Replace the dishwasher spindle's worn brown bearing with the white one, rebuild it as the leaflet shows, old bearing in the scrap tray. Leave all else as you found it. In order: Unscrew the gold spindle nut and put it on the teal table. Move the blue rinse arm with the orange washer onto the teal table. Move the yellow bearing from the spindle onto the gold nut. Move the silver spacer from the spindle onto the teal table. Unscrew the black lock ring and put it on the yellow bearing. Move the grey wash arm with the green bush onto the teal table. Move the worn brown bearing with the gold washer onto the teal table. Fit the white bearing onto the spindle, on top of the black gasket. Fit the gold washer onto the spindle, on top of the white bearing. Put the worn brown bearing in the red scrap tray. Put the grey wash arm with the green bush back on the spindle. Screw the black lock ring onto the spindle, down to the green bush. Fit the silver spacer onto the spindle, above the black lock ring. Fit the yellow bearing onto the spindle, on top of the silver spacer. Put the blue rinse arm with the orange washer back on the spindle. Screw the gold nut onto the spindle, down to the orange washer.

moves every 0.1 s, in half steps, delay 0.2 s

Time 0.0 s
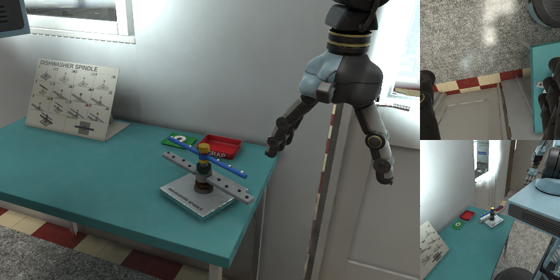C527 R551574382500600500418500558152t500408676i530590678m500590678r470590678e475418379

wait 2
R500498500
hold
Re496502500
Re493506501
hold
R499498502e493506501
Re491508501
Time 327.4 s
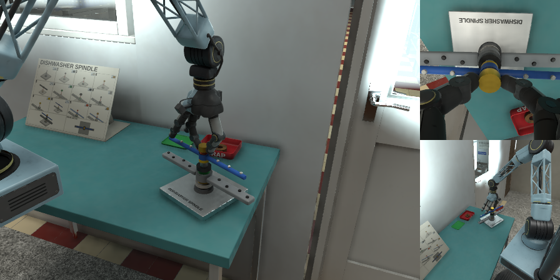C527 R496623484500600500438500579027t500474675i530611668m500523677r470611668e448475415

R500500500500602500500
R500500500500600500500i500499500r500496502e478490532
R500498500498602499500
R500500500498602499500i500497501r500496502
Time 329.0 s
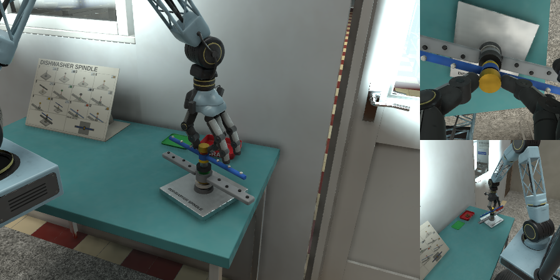C527 R496623484500600501578500438027t500474675i530595676m500524677r470594676e430468443

R498500499500602500500
R494500498500602500500e484500528
R500500500500604500500
R503500499498604499500
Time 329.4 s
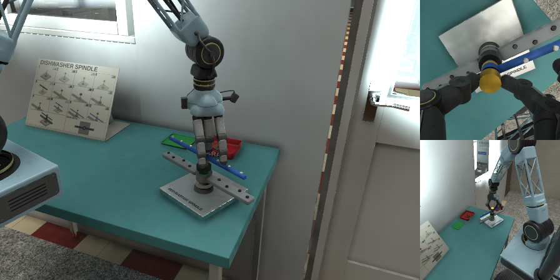C527 R496623484500600501518501402027t500474675i530595676m500524677r470594676e426468449

R505500498498578499500
R500500500500538500500
hold
hold
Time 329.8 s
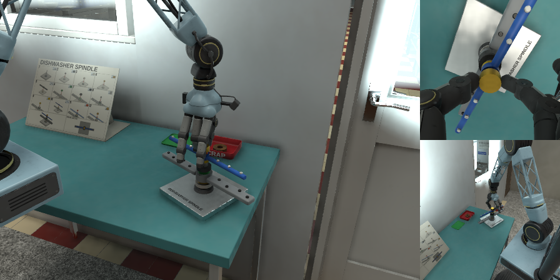C527 R496623484500600500459500409027t500474675i530595676m500524677r470594676e423469455

hold
Rt500513496m500480493
Rt500504499m500494498
Rt500499500m500501500
R496498500
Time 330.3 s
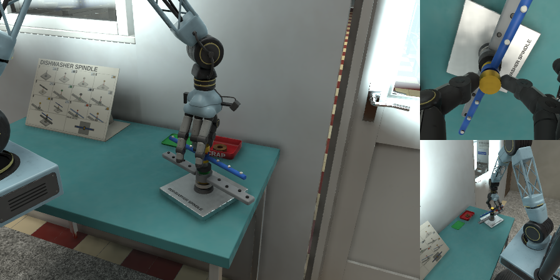C527 R497623484500600500457500410028t500473675i530595676m500525678r470594676e423469456

R496488500t500499500
R496472500t500499500m500500499
R493446497t500497500i500502499m500503500r500502499
R484426491t500493500i500512494m500508500r500513494
R467410480t500489500i500520489m500511501r500520489
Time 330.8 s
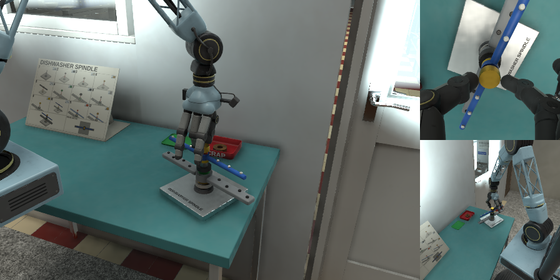C527 R496619484500600500457500410031t500472675i530595676m500526677r470594676e421468455

R452406471t500488500m500512500r500520488
R441410466t500488500i500514490m500511500r500515490
R437420464i500512491r500512491
R439436465r500508493
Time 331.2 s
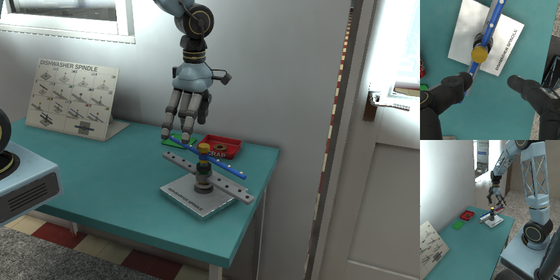C527 R489601480501600501458501409053t500461676i530613666m500537678r470614666e408460444

R446452468
R461472475i500503498r500503497
R474486485r500503497
R488496493r500503497
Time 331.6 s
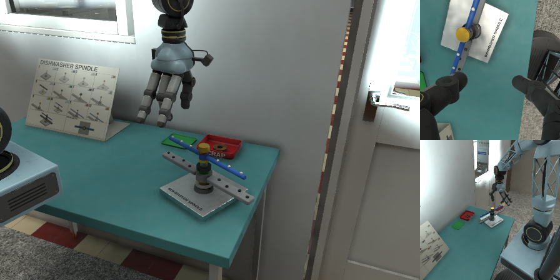C527 R477589473501600501457501410065t500455676i530623658m500543678r470620661e394454429

Rr500503497
Rr500503497
Rr500503497
hold
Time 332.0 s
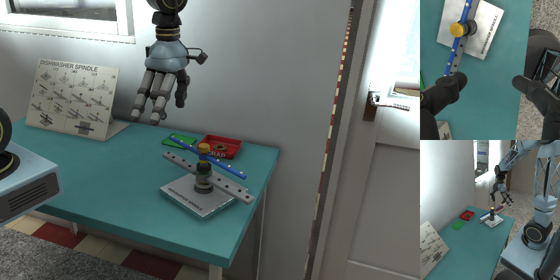C527 R475588471500600500458500409065t500455676i530625657m500543678r470619662e390453426

Rr500506495
Rr500507494
hold
hold
hold
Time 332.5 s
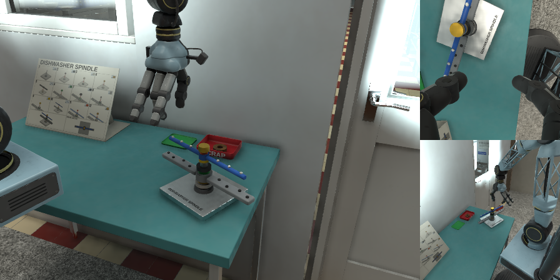C527 R475588471500600500458500409065t500455676i530625657m500543678r470623659e391453426

hold
hold
hold
hold
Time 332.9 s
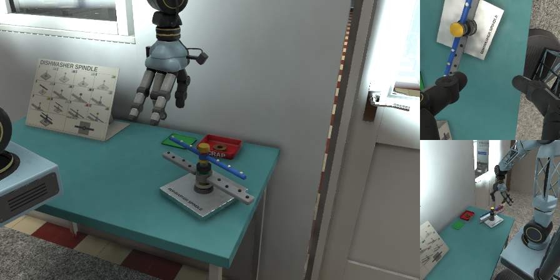C527 R475588471500600500458500409065t500455676i530625657m500543678r470625657e391453426

hold
hold
hold
hold
